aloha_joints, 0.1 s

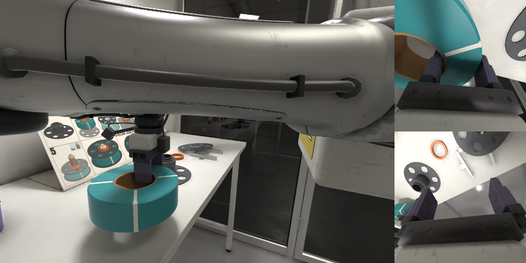R joints 108 59 -92 101 -80 97 67, 512 -340 283, 7 3 -100, -40 -91 -6, 94. L joints 92 40 -98 120 -92 83 90, 435 138 109, 0 -1 -100, 18 -98 1, 56. Torso joints 468. Base. Camera 160 498 304, 38 -90 -19, -92 -39 4
[1.605, 0.699, -1.713, 2.086, -1.603, 1.443, 1.563, 0.59, 1.893, 1.033, -1.606, 1.770, -1.390, 1.700, 1.169, 1.00, 0.468, 0.000, 0.000, 0.000]

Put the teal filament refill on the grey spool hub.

[1.653, 0.581, -1.696, 2.006, -1.542, 1.483, 1.596, 0.49, 1.893, 1.033, -1.605, 1.768, -1.390, 1.701, 1.168, 1.00, 0.467, 0.000, 0.000, 0.000]
